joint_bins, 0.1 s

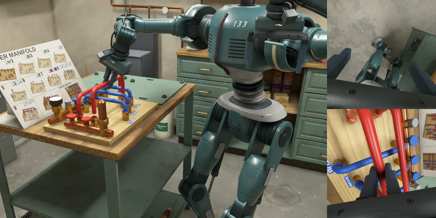R joints 89 53 -89 116 68 -105 31, 452 -284 1020, 21 -38 -90, 44 -79 43, 15. L joints 129 78 -89 129 -57 115 -87, 270 309 1186, 0 1 -100, 58 -82 0, 110. Torso joints 430. Base. Camera 968 781 1399, -55 -74 -39, -81 59 0

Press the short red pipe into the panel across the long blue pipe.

127 128 128 127 127 129 128 18 128 128 128 128 128 128 128 255 128 128 128 128
